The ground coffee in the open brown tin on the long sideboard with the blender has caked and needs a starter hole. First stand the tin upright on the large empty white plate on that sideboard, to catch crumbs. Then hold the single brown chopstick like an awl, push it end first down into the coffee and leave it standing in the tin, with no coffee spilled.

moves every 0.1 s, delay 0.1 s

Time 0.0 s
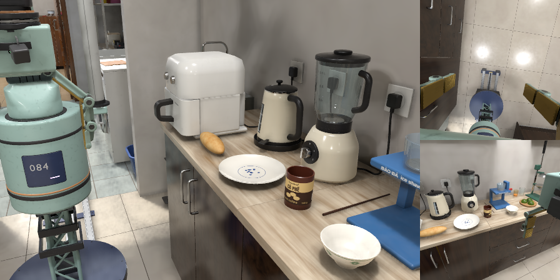C522 R415572408500600500408500462176e380401481

hold
R509501503500497500500
R523502508500492500460
R538504514500487500460
R546506517500485500460
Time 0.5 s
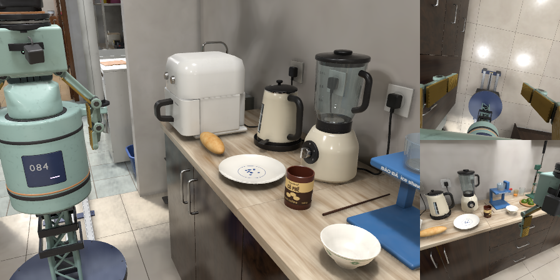C522 R422573410500600500411500455160e382402481

R551508518500484500460
R553509518500483499473
R553508518501483499500
R552508518501483498500
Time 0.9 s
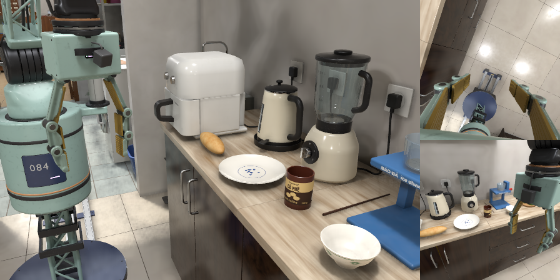C522 R443576417498600499424498435112e394404482

R553509517501483498500
R552509518500484498500
R552509518501484498500
R553509518501483497500
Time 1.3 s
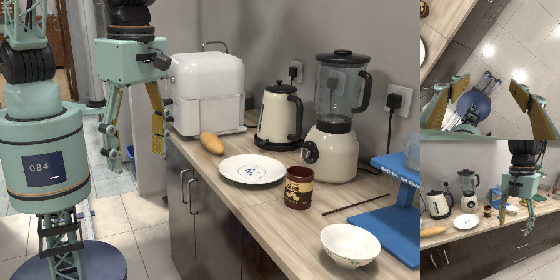C522 R467580425498600499444498417112e411410483

R552509517501483497500
R553509517500484498500
R553509518500484498500
R553509518501483498500
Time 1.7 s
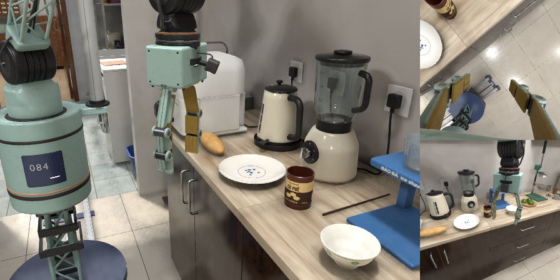C522 R489584432498600499465499406112e424416485

R552508518501483498500
R553508517501484497500
R553508517500484497500
R552508517500484498500
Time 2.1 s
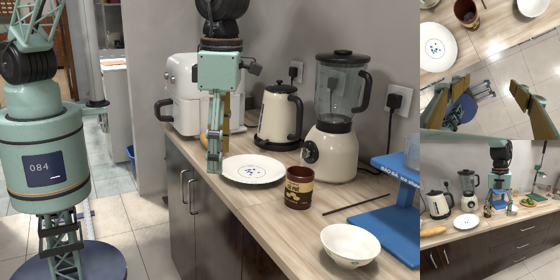C522 R508586439498600500486500401112e435422487

R553508518500484498500
R553508518501484498500
R552507517501483498500
R553508517500483498500
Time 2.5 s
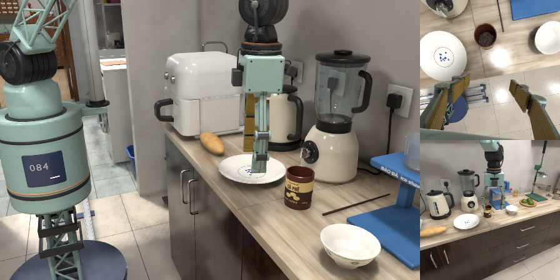C522 R532590447498600500513500401112e451433490

R551509518500484498500
R548508517500484497500
R541507514500486497500
R533507511500489498500
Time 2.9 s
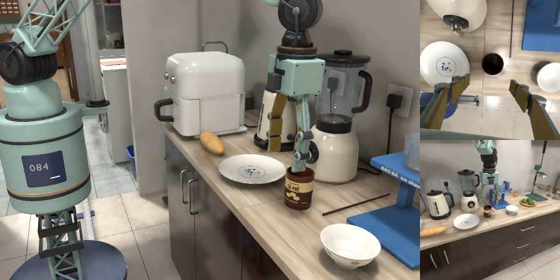C522 R552593454498600500535501406112e463443494

R520506507500493498500
R509503502
hold
hold
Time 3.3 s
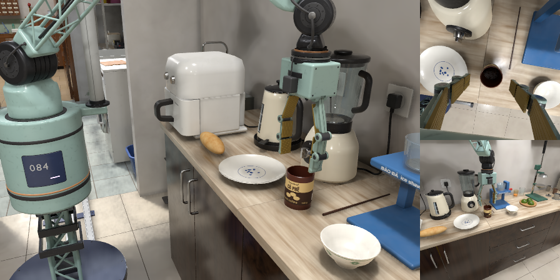C522 R558594456499600500541500409112e467447495

R500503500500500499482
R503512500
R506523500
R505532500
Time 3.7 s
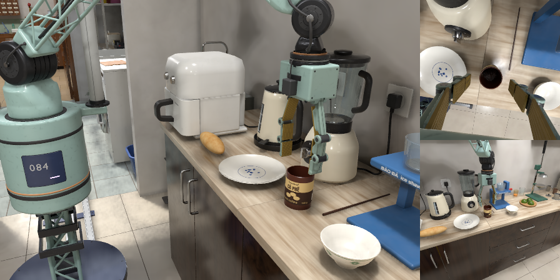C522 R558597456500600500541500409102e467447494

R502533500
R500529500
R500523500
R499512500
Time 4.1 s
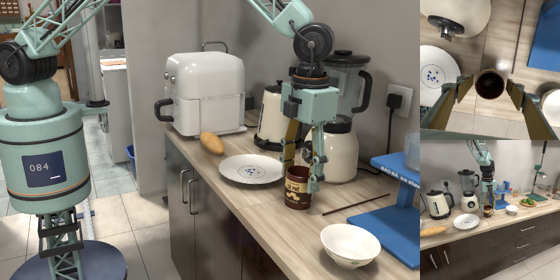C522 R559610455499600500541500409094e472455492

hold
hold
R500499500500500500466
hold
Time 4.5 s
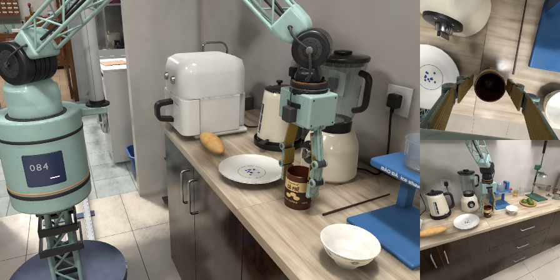C522 R559612455500600500541500409094e473456492

hold
hold
hold
hold
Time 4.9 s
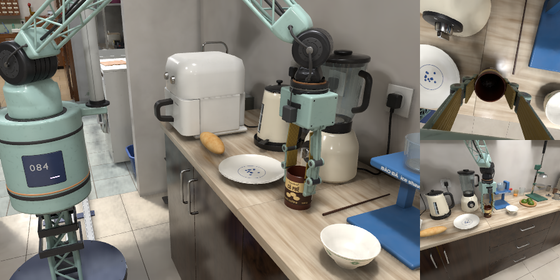C522 R559612455500600500541500409070e473456492

hold
hold
hold
R497488504
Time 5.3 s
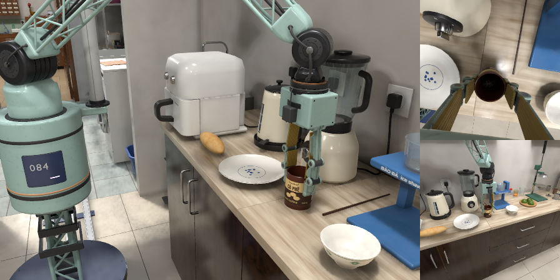C522 R559612455500600500541500409070e473456492

R493476510
R486465521
R480466531
R474475540
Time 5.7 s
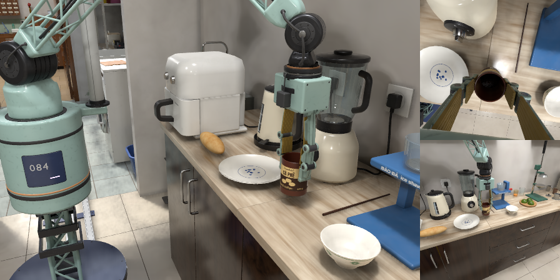C522 R555602461501600499541499409070e468448496

R472484545
R472495548
R471500548
R471505545
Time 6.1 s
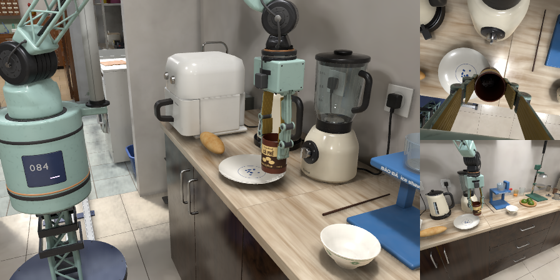C522 R544597480501600498541498409070e460434507

R474507540
R478510532
R484511524
R491508512
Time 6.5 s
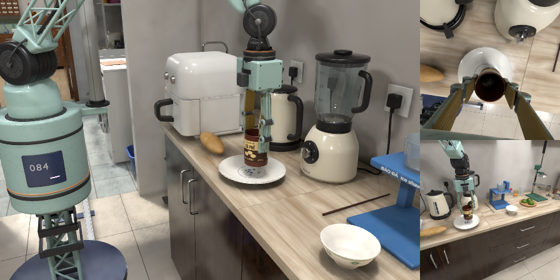C522 R534600496501600499541498409070e456429516

R497503504
hold
hold
hold
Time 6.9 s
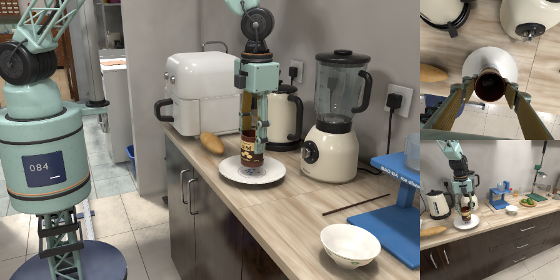C522 R533601498500600500541500409070e457429517

hold
hold
hold
R500510500
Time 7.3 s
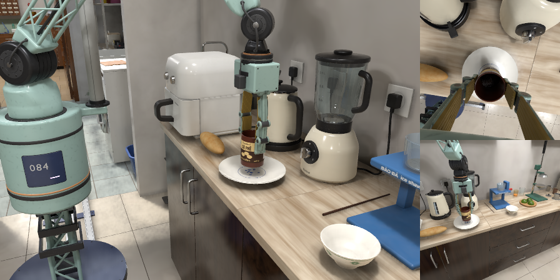C522 R533602498500600500541500409070e457429517

R500520500
R500523500
R500515501
R500507501
